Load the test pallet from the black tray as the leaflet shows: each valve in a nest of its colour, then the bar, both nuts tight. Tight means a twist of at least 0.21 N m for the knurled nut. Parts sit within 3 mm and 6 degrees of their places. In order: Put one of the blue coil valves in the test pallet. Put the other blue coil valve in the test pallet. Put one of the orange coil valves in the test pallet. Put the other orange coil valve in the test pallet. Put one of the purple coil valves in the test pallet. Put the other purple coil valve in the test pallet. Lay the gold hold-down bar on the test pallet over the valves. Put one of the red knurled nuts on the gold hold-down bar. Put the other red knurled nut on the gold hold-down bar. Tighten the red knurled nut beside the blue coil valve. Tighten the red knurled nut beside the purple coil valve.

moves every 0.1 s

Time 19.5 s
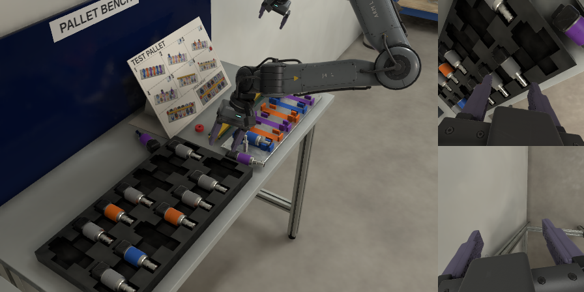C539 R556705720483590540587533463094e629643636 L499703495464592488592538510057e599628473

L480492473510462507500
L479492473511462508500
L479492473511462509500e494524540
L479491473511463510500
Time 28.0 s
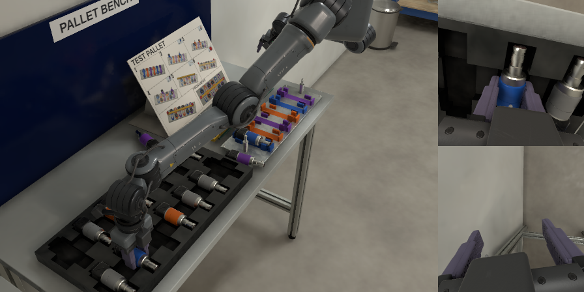C539 R556746720483590539587533463094e629684636 L446734422500600500446500416037e508657481

R499483500e500481500 L499481499e500481499
R499479499e500479500 L500477499e501480500
R500474499e499479498 L500473500e501481501
R501475500e499480498 L500474501e501481501
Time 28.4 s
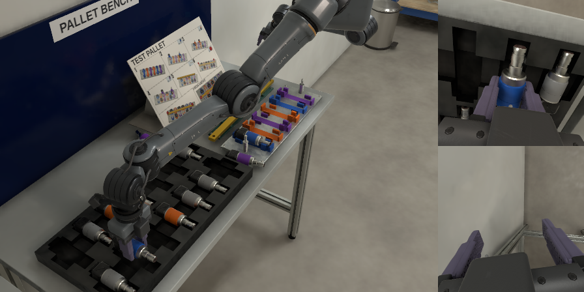C539 R556737720483590540587533463094e629676635 L446724422499600500446500416037e509649482

R500479500e499480500 L500478500e500479500
R500480500e500480500 L499479499e500479499
R500480500e500480500 L499478499e500480499
R500480500e500480500 L500479500e500480500
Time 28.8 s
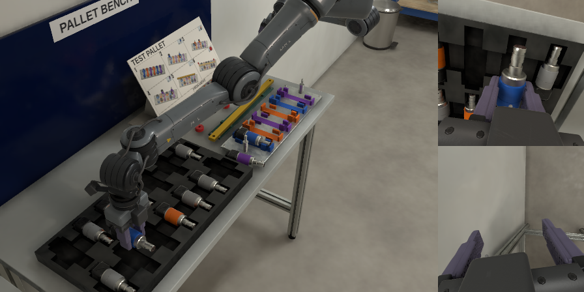C539 R556727720483590540587533463094e629667635 L446714421500600500446500416037e509640482

R500480500e500480500 L500480500e500480500
R500480500e500480500 L500480500e500480500
R500480499e500480500 L500479500e500480500
R500481499e501480501 L500480500e500479500
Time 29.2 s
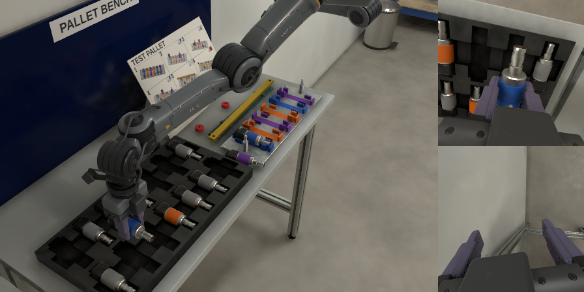C539 R556718720483590539587533463094e629658635 L446705422500600500446500416037e509631482

R500482500e501480501 L499481500e500479499
R500481500e500480500 L499480500e500480499
R499480500e499480500 L500479500e500480500
R499482500e500479501 L500481500e500479499
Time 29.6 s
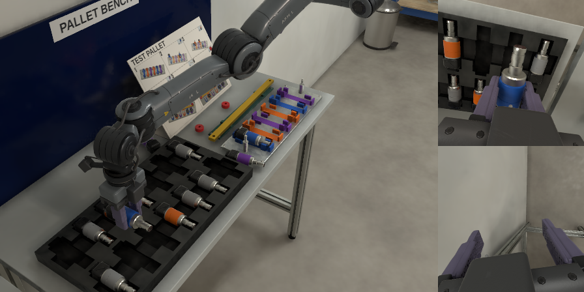C539 R556709720483590539587533463094e629649635 L446697422500600500446500416037e508622482

R500487500e502480503 L500486500e499478498
R501493500e502488502 L500492499e499486498
hold
hold
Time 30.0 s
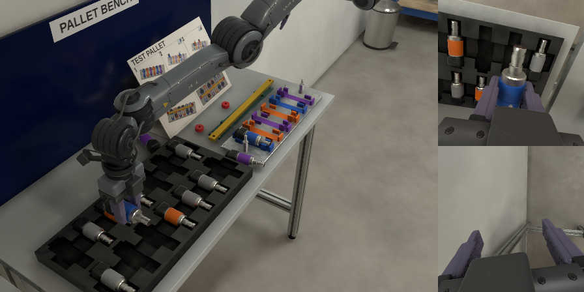C539 R556706720483590539587533463094e629643636 L446693421500600500446500416037e508616481

L500499500
hold
hold
L507500510500503500500
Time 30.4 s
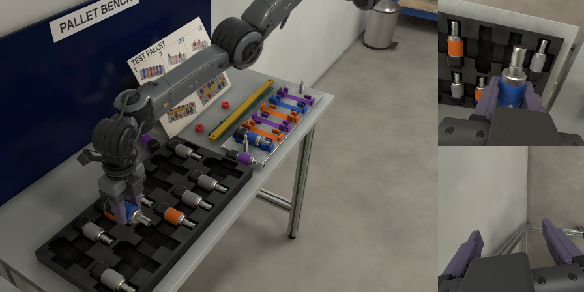C539 R556706720483590539587533463094e629643636 L446693422500600500446500416037e508616481

L515501522500507500500
L523504536500513500500
R500500500 L528504543500519500500
L531505546500522499500
